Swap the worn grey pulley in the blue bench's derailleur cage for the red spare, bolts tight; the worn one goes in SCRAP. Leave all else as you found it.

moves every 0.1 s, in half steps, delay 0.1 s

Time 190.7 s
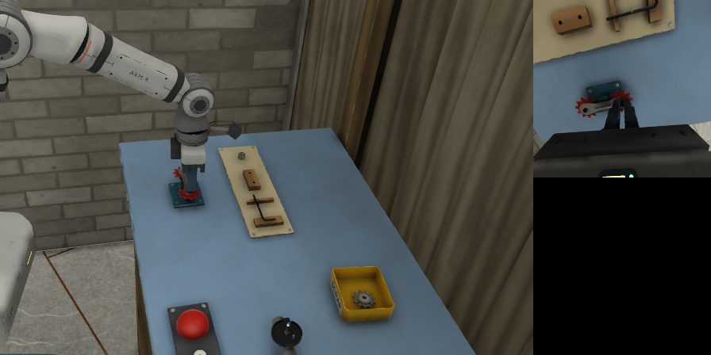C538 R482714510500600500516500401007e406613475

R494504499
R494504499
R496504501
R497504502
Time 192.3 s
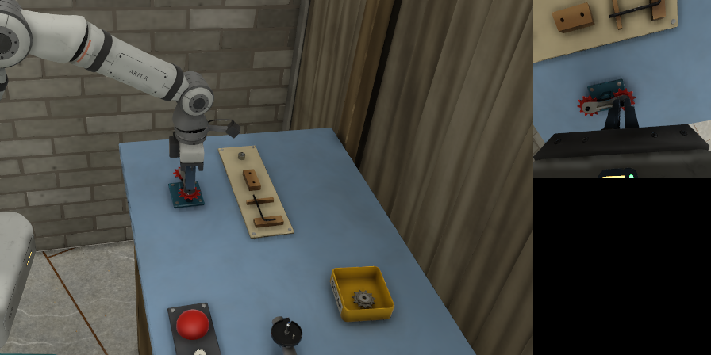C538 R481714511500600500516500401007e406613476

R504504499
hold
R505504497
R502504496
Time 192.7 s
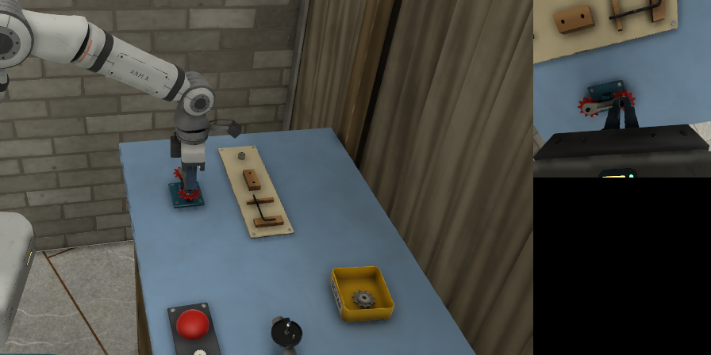C538 R482714511500600500516500401007e406614476

R501504494
R498504494
hold
R496504498
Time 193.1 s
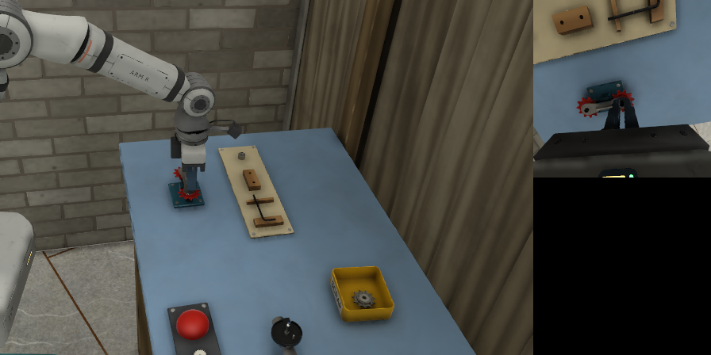C538 R482714511500600500516500401007e406614476

R496504498
R496504501
R498504501501504502500
R498504501
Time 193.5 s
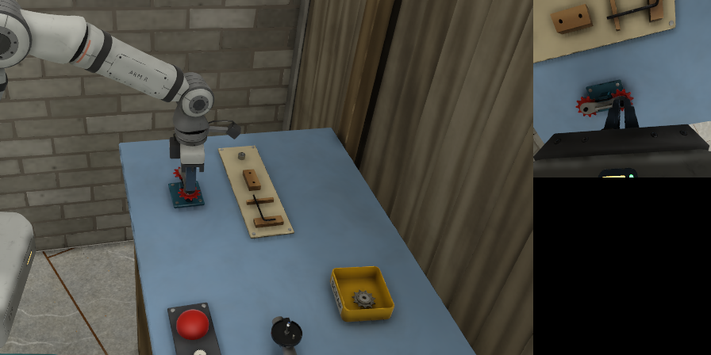C538 R481714511501600500516500401007e406613475

R498504501500498500500
R499504503500492500500
hold
R500502500500500500500
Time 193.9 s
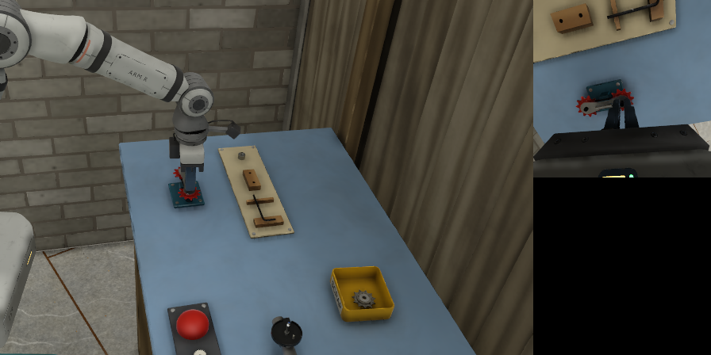C538 R481715511500600500517500401007e406613476

R500500500500504500500
R500502500
R500504500
hold
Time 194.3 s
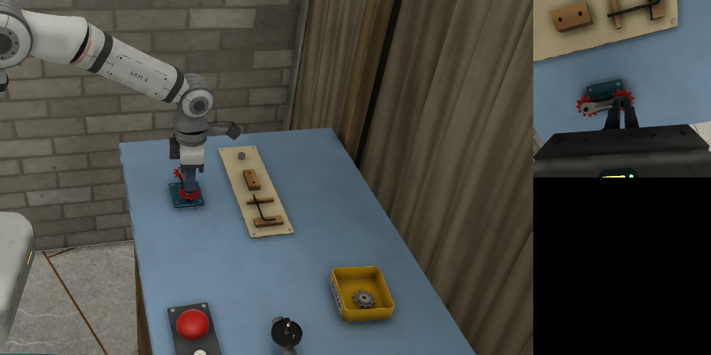C538 R481715511500600500516500401007e406614476

R500504500
R500504500
R500504500
R500504500
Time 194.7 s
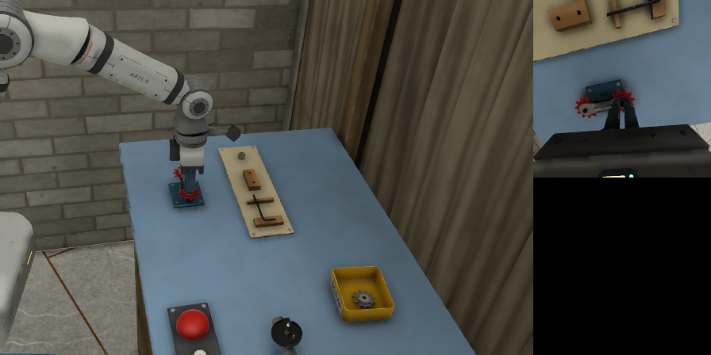C538 R481716511500600500516500401007e406614476

hold
R500506500
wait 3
R500504500
R500504500498500501500
R500500500500500500500
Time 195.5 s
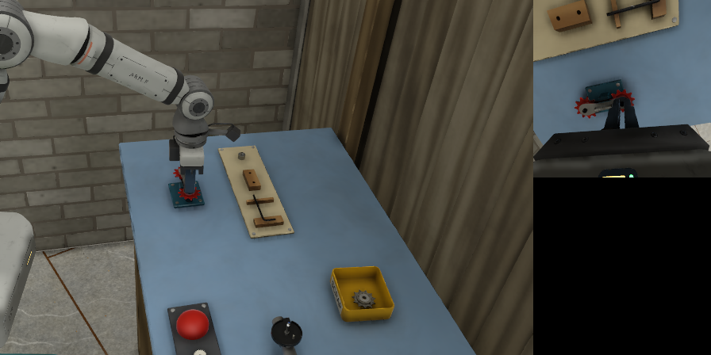C538 R481716511500600500516500401007e406614476

hold
hold
hold
hold
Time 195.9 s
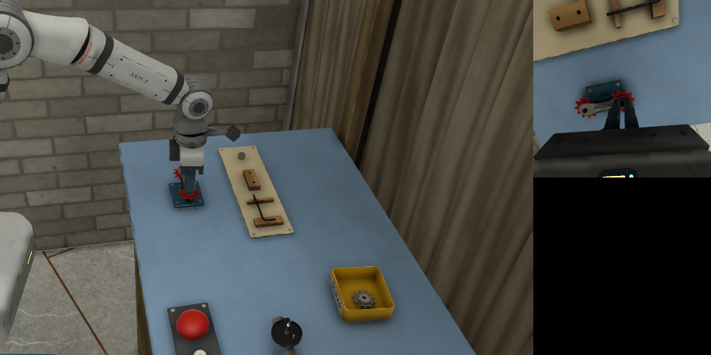C538 R481716511500600500516500401007e406614476

R500500500500548500500
R500500500500598500500
R502500499500622500500
R502500499501624502500
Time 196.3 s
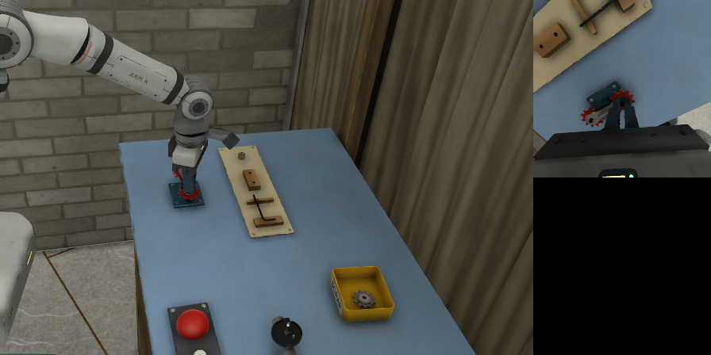C538 R481716511500600500472500404007e406614476

R501500497501624502500
R501500497500622500500
R499500498500622500500
R499500498500624500500
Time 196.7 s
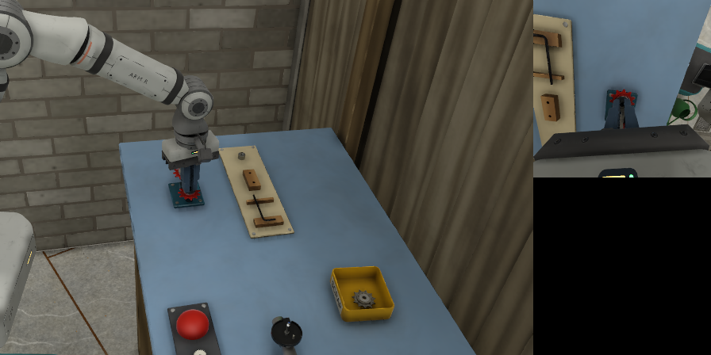C538 R481716511501600501408501461007e406614476

R499500498499624503500
R498500497499624503500
R498500497501624502500
R498500497500624500500
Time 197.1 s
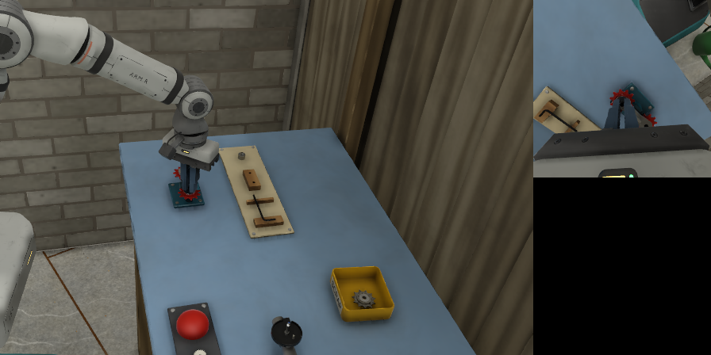C538 R481716511501600500412500547007e406614476

R496500498499622503500
R497500499499622503500
R497500499499624503500
R497500499501624502500
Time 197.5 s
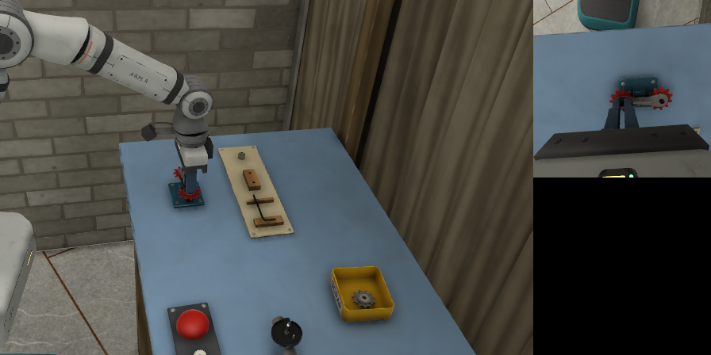C538 R481716511500600500469500595007e406614476

R497500499501624502500
R497500499501624502500
R497500499501622502500
R498500501501622502500
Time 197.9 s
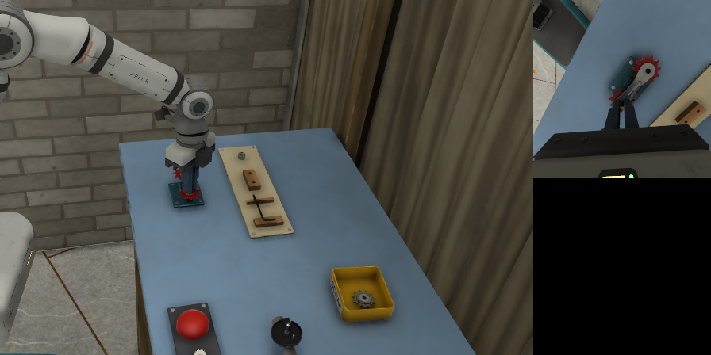C538 R481716511500600500563500578007e406614476

R498500501501624502500
R498500501501624502500
R498500501501624502500
R498500501501616502510
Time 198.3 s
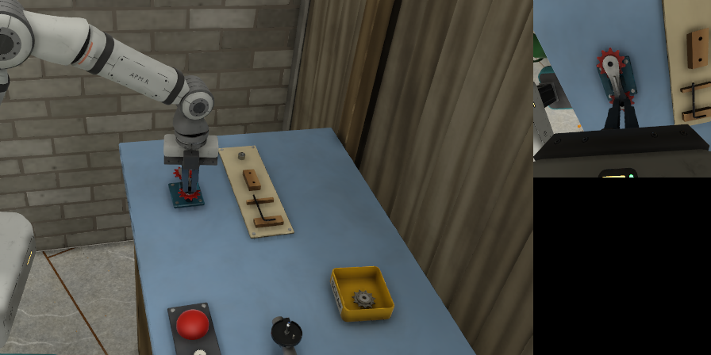C538 R481716511500600500600500501007e407614476

R498496501500574500505
R498492501500524500500
R500490500500478500500
R502492499500444500500
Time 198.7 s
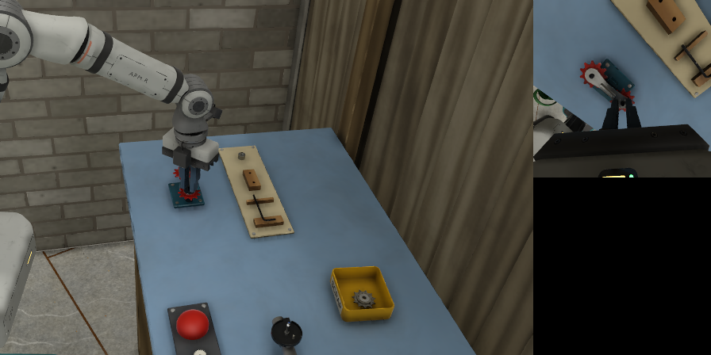C538 R481715511500600500592500460012e406614476

R501494497500412500500
R499496498500388500500
R499500498500378500500
R500502500499376498500
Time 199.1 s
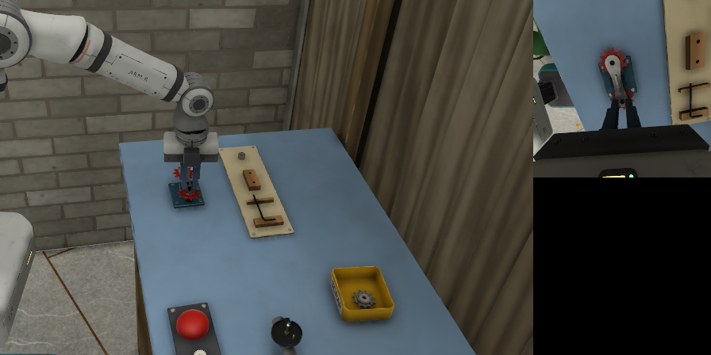C538 R481714511500600500597500525012e406613475

R500500500499376498500
R500498500499376498500
R500498500500376500500
R500500500498376501500
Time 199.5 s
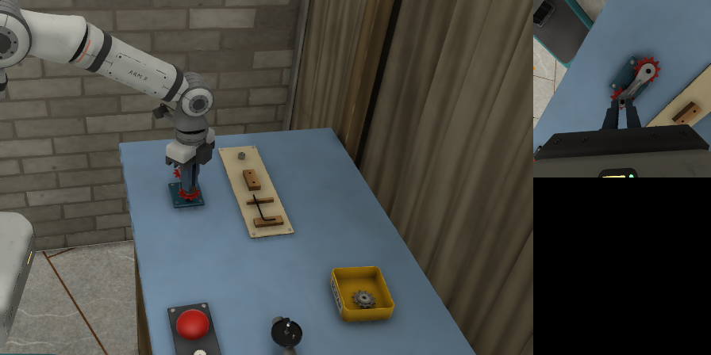C538 R481714511500600500541500591012e406613476

R500500500499376498500
R500500500499376498500
R499498498500378500500
R500500500500378500500
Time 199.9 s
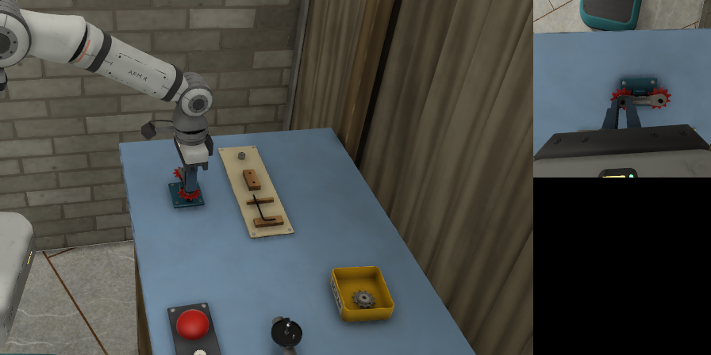C538 R481714510501600500455501590012e406613475

R500500500499376498500
R498500501499376498500
R500498500499376498500
R500500500500376500500
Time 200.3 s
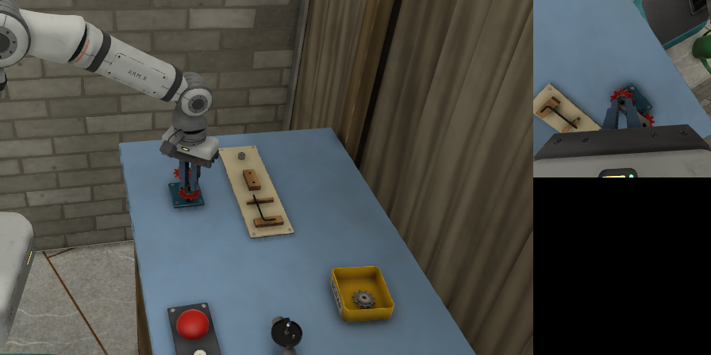C538 R481714511501600500403501522012e405613475

R500500500500376500500
R500500500499376498500
R500498500499376498500
R500498500499376498500
